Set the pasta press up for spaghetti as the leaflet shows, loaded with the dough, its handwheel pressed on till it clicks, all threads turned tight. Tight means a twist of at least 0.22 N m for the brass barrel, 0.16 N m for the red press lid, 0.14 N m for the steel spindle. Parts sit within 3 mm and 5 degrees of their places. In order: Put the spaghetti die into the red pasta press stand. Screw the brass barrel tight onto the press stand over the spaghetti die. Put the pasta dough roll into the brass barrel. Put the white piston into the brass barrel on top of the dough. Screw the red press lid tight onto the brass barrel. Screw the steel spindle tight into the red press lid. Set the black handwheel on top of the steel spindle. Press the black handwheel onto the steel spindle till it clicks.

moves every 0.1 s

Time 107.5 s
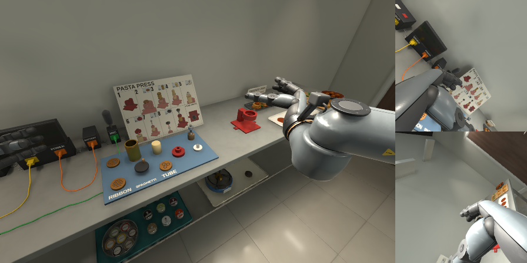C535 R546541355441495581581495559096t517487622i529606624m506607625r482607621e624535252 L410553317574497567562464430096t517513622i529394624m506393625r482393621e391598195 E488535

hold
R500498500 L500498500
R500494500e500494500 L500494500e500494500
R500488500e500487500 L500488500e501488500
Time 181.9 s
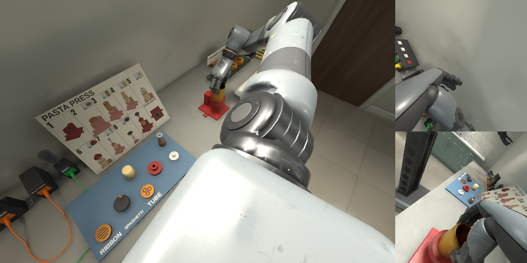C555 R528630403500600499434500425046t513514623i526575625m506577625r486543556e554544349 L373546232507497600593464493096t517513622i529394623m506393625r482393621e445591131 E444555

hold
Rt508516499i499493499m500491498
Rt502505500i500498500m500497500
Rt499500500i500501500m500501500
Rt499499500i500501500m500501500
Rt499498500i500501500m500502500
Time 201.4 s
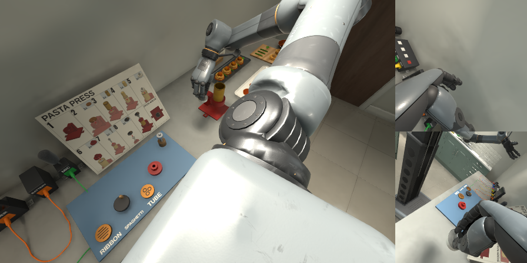C555 R507617378500600499444499417007t517534624i524558625m506558624r486543556e562528341 L373546232507497600593464493096t517513622i529394624m506393625r482393621e445591131 E444555

R526484542500493500500
R526487542500493500500
R524492540501494499500
R521497536501495499500e479517514
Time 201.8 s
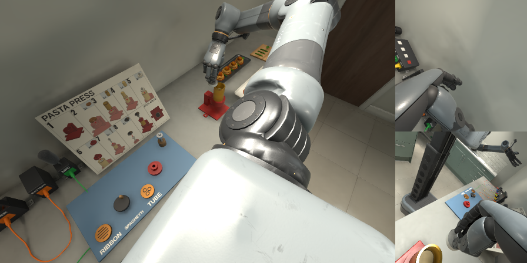C555 R520611398499600499454499411007t517534624i524558625m506558624r486543556e557534346 L373546232507497600593464493096t517513622i529394623m506393625r482393621e445591131 E444555

R515504527500496499500
R509509518501497499500
R505508508
R502503502
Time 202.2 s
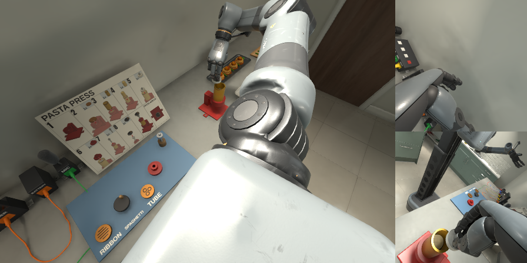C555 R524613405500600500457500410007t517534624i524558625m506558624r486543556e550540350 L373546232507497600593464493096t517513622i529394623m506393625r482393621e445591131 E444555

hold
hold
hold
R501501500
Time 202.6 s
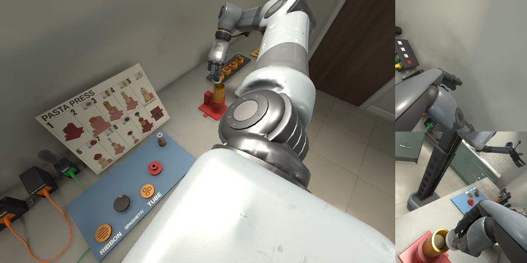C555 R524613405500600500457500410007t517534624i524558625m506558624r486543556e550540350 L373546232507497600593464493096t517513622i529394623m506393625r482393621e445591131 E444555

R504502499
R505503498
R505502498
R505502498
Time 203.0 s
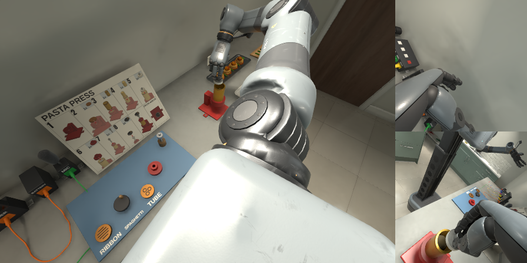C555 R526614404500600500457500410007t517534624i524558625m506558624r486543556e551540349 L373546232507497600593464493096t517513622i529394623m506393625r482393621e445591131 E444555

R504504498
R503505499
R503504499
R503504499
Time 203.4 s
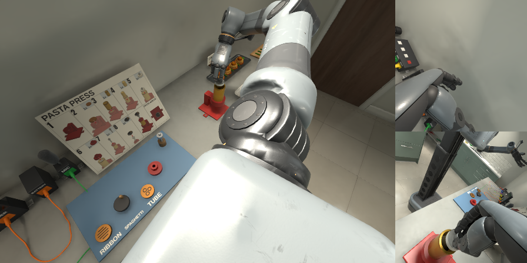C555 R527616404500600500457500410007t517534624i524558625m506558624r486543556e551540349 L373546232507497600593464493096t517513622i529394623m506393625r482393621e445591131 E444555

R503504499
R502504499
R501504499
R501505500
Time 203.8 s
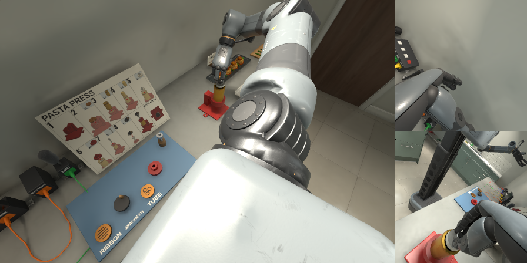C555 R528618403500600500457500410007t517534624i524558625m506558624r486543556e552541349 L373546232507497600593464493096t517513622i529394623m506393625r482393621e445591131 E444555

R500506500
R500506500
R500505500
R500505500
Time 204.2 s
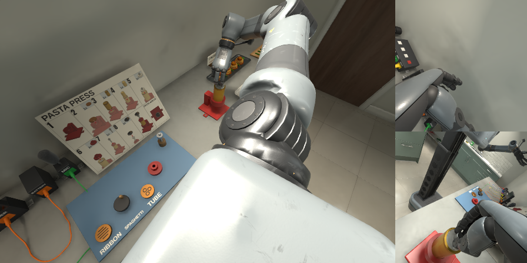C555 R528621403500600500457500410007t517534624i524558625m506558624r486543556e551542350 L373546232507497600593464493096t517513622i529394623m506393625r482393621e445591131 E444555

R500505500
R500504500
R500502500
hold
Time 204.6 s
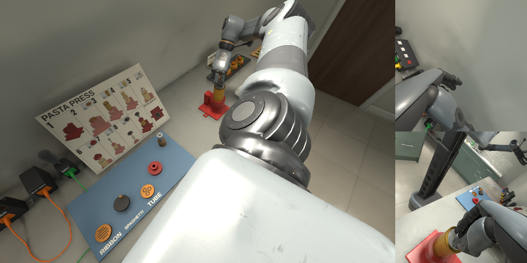C555 R528622403500600500457500410007t517534624i524558625m506558624r486543556e551543350 L373546232507497600593464493096t517513622i529394623m506393625r482393621e445591131 E444555

hold
Rt501507498i500495498m500498499
R500500500t500501500i500499500m500499500
Rt500499500i500501500m500501500
Rt500499500i500501500m500502500
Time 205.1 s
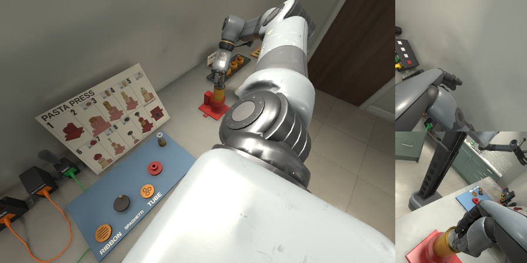C555 R528623404500600500457500410010t517532624i525559626m506559625r486543556e551543350 L373546232507497600593464493096t517513622i529394623m506393625r482393621e445591131 E444555

Rt500498500i500502500m500502500
Rt500498500i500503500m500503500
Rt500494500i501509500m500507500r500499503
Ri501507499r500498506
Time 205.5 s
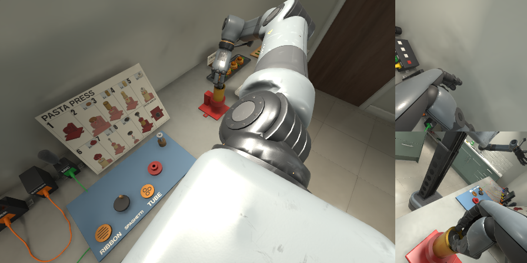C555 R528623404500600500457500410020t517528624i525565626m506564625r487542558e551543350 L373546232507497600593464493096t517513622i529394623m506393625r482393621e445591131 E444555

Rt500497499r500497507
Rr500498506
Rr500499504
Rr500500503
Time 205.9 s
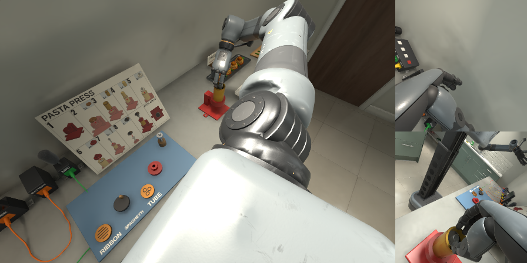C555 R528622404500600500457500410024t517527623i525568625m506567625r487540566e551543350 L373546232507497600593464493096t517513622i529394624m506393625r482393621e445591131 E444555

Ri500499500
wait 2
R500490499500499502500t500495500i500505500m500505500
R498480498501498503500t500489500i501511500m500511500
R488480495503496507500t500485500i501515500m500515500
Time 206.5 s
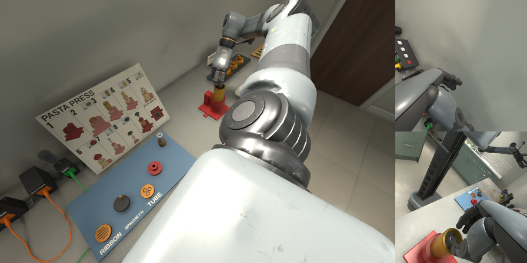C555 R528618403498600501458500409033t517522623i526572625m506572625r487540567e552540349 L373546232507497600593464493096t517513622i529394624m506393625r482393621e445591131 E444555

R477487490505494511500t500483500i502517500m500517500
R469494487506492513500t500483500i502516500m500517500
R466501486506491514500m500511500
R464506484507491515500t500494500
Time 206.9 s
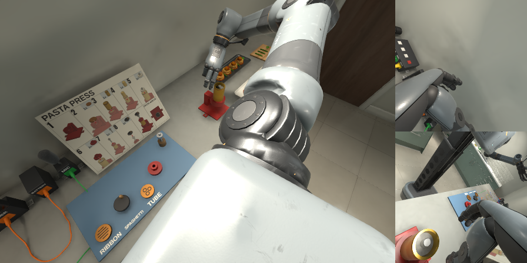C555 R515615399479597508469501405073t517502623i528592625m506592625r487540567e557534346 L373546232507497600593464493096t517513622i529394623m506393625r482393621e445591132 E444555

R464508483508491514500
R464509481508491513500
R463511477508491513500
R462512474509491512500
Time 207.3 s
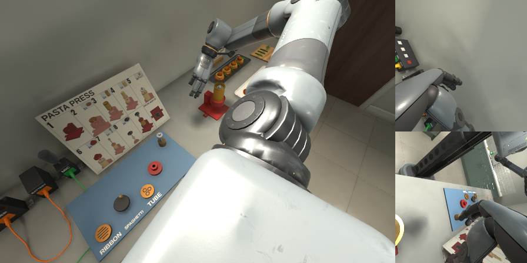C555 R497619390458590515482508402077t517500623i528593625m506593625r487540567e559532344 L373546232507497600593464493096t517513622i529394623m506393625r482393621e445591131 E444555

R461513472510490510500
R462514468509490508500
R464515465509490505500
R467514463508490502500
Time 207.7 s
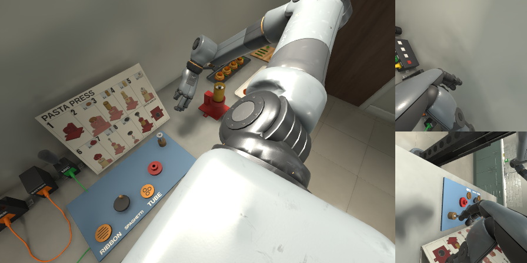C555 R480626376445581520495521402077t517500623i528593625m506593625r487540567e559532344 L373546232507497600593464493096t517513622i529394623m506393625r482393621e445591131 E444555

R469514461507490500500
R471514459506490497500
R474514457505489493500e483508510
R478514456504489490500e477509512
